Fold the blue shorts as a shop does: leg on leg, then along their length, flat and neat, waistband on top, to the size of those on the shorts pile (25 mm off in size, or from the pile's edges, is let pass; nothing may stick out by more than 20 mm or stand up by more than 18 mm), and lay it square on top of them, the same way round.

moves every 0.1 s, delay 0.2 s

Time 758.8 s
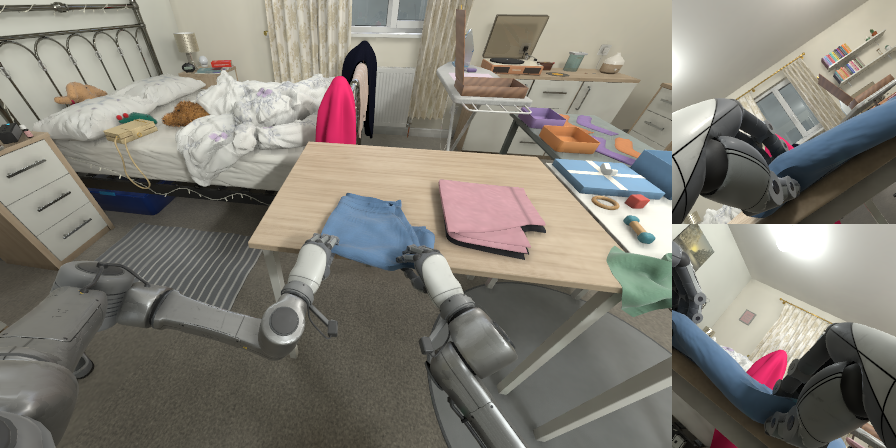C540 R541620356474559576481419556004t517539635i524559637m507559637r489556632e594645232 L497620364524559577483581444006t519449633i524422635m506433640r489435630e394597317

R500501499t497489502i501518503m501522503r500521504 L500501498t495520504i500486504m500487500r500482504
R500502498t493462501i503545501m500542501r500545502 L500501497t491550502i500474502m499468499r500465503
R500501498t492452498i501549498m499543499r500546499 L499501497t491556499i500474499m499456496r500464500
R501499497t494463495i498532495 L499500497t494542495i500484498r500476498
R501499496t498483496i497514496m500515497r500515497 L500499497t497519496i500490498r500485497
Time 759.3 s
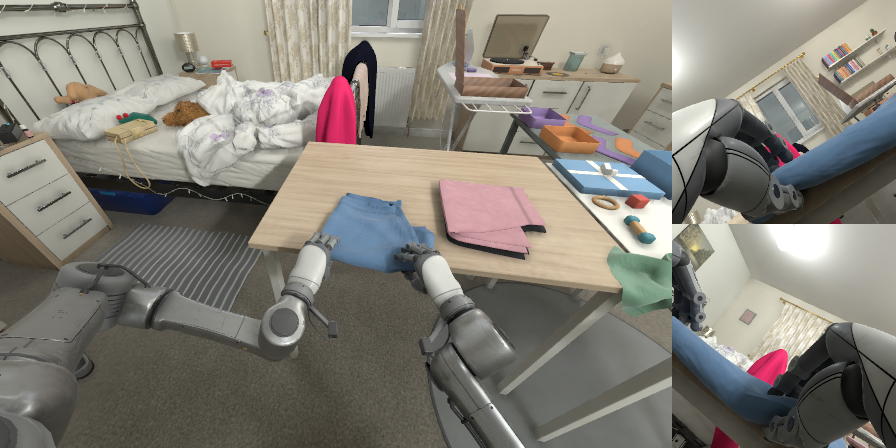C540 R541621356474559576481419556038t514526637i527579640m507581639r488579636e594645232 L497621364524559577483581444040t515470638i525407638m507420640r489416635e394598317

R501499497r500507498 L500499497t499506499
R501499497t500499500 L500499497t500501500
R501499497 L499499497
R501500497 L499499496
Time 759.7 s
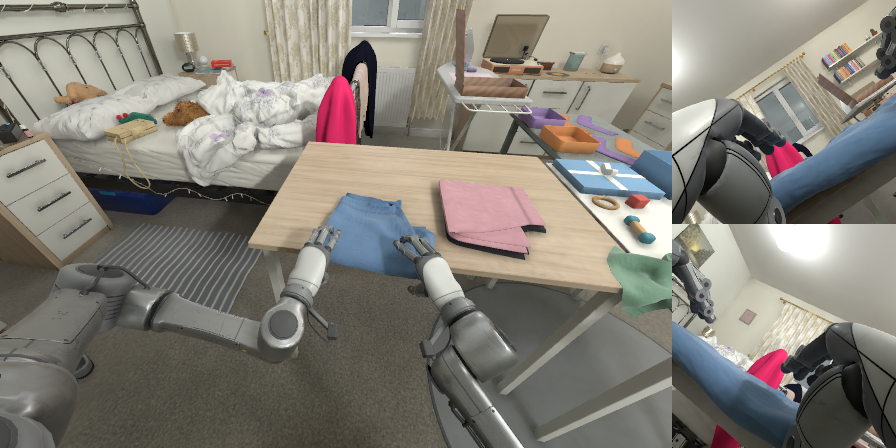C540 R541621355474559576481419556104t509489633i525608636m507611636r488612632e594645231 L496621363524559577483581444104t509511633i525388635m506387636r489388632e394598316

R501500497
R501499497 L500500497
R501499497 L500499497
L500499498
